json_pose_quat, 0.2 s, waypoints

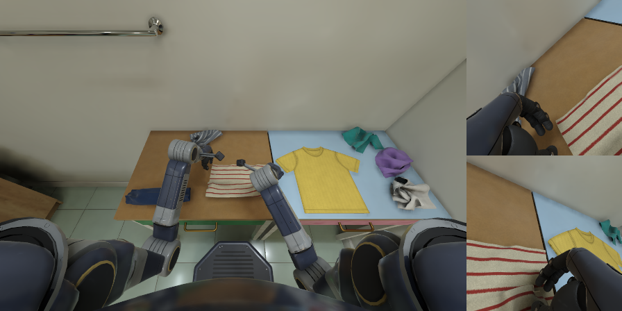R 423 -145 817, 0 0 -100, 82 -57 0, 20, tips 15 29 124, 24 64 125, 6 64 125, -10 40 66, -21 39 60. L 472 113 864, -9 -2 -100, -99 14 8, 21, tips 15 -29 124, 24 -64 125, 7 -65 125, -10 -40 66, -21 -39 60. Base. Head 0 54. Camera 105 0 1448, 58 0 -81, 0 -100 0
{"right": {"position": [0.423, -0.145, 0.817], "rotation": [0.000, 0.887, 0.462, 0.000], "gripper": 0.020, "thumb": [0.015, 0.029, 0.124], "index": [0.024, 0.064, 0.125], "middle": [0.006, 0.064, 0.125], "ring": [-0.010, 0.040, 0.066], "little": [-0.021, 0.039, 0.060]}, "left": {"position": [0.472, 0.113, 0.864], "rotation": [0.040, 0.656, -0.753, -0.021], "gripper": 0.021, "thumb": [0.015, -0.029, 0.124], "index": [0.024, -0.064, 0.125], "middle": [0.007, -0.065, 0.125], "ring": [-0.010, -0.040, 0.066], "little": [-0.021, -0.039, 0.060]}, "base": [0.000, 0.000, 0.000], "head": [0.002, 0.951]}

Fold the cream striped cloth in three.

{"right": {"position": [0.423, -0.145, 0.814], "rotation": [0.001, 0.887, 0.462, 0.001], "ring": [-0.010, 0.040, 0.067]}, "left": {"thumb": [0.015, -0.029, 0.125], "middle": [0.006, -0.065, 0.126]}, "head": [-0.001, 0.951]}
